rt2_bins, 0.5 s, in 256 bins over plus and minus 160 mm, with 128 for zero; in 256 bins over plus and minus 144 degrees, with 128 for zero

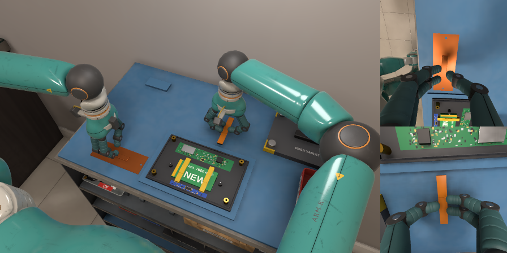R 562 -26 21, -1 1 -100, 1 100 1, 10, tips 0 -15 130, 12 12 131, -12 12 131. L 369 217 61, 1 0 -100, 100 0 1, 8, tips 0 13 146, 12 -12 147, -12 -12 146. Base. Camera 64 -163 700, 55 27 -79, 41 -91 -4

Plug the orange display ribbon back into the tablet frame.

0 87 135 152 128 128 128 255 128 128 128 128 128 128 128 128 128 128 128 128 128 128 128 240 128 128 128 128 128 128 128 128 128 128 128 128
